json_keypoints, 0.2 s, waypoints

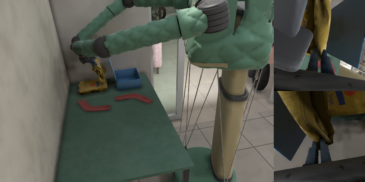R 881 -388 247, -38 -42 -82, 85 17 -49, 7. L 838 -252 250, -38 -42 -82, -86 -17 49, 8. Base. Camera 303 1301 923, 12 -86 -50, -99 -10 -7
{"right": {"points": [927.7, -337.3, 345.8, 869.8, -390.4, 254.1, 893.1, -385.6, 240.7]}, "left": {"points": [884.1, -201.8, 349.2, 826.2, -254.7, 257.2, 850.2, -250.0, 243.7]}, "base": [0.0, 0.0, 0.000]}

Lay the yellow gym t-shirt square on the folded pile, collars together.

{"right": {"points": [927.6, -337.5, 345.5, 871.0, -390.6, 253.2, 892.1, -386.3, 241.1]}, "left": {"points": [884.3, -201.2, 349.4, 827.8, -253.8, 256.7, 848.7, -249.6, 244.8]}, "base": [0.2, -0.2, 0.000]}
